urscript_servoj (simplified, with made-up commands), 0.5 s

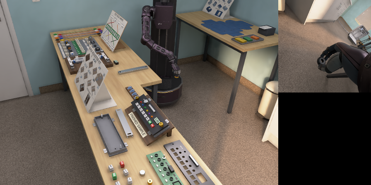R joints 55 2 -107 73 23 -41 60, 429 157 556, 0 0 -100, 71 71 0, 21, tips 13 21 104, 21 56 106, 5 54 105, -8 34 49, -17 32 46. Torso joints 530. Base. Camera 2494 57 1707, -83 -10 -55, -12 99 0
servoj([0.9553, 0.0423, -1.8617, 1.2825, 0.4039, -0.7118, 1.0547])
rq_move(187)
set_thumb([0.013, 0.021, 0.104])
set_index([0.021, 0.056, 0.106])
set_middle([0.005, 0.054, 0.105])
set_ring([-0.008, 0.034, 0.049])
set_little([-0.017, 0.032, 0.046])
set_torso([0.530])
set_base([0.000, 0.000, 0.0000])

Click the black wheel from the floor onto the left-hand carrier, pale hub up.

servoj([0.9485, 0.0387, -1.8625, 1.2691, 0.3997, -0.7035, 1.0536])
rq_move(235)
set_thumb([0.015, 0.045, 0.096])
set_index([0.019, 0.044, 0.102])
set_middle([0.004, 0.043, 0.100])
set_ring([-0.008, 0.035, 0.048])
set_torso([0.583])
set_base([0.000, 0.000, 0.0001])
